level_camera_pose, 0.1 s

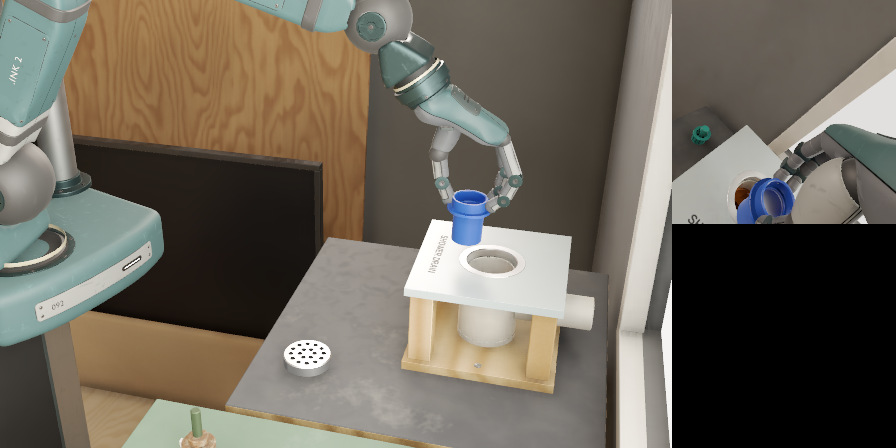R 156 447 932, -1 100 0, 98 1 -21, 35, tips 16 22 124, 21 72 125, 4 73 125. Camera 645, 0 46 89, 100 0 0
R539612483499600500598501479035t500500500i500500500m500500500

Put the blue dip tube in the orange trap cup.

R546613481500600500598500479021t500511498i500492499m501497500
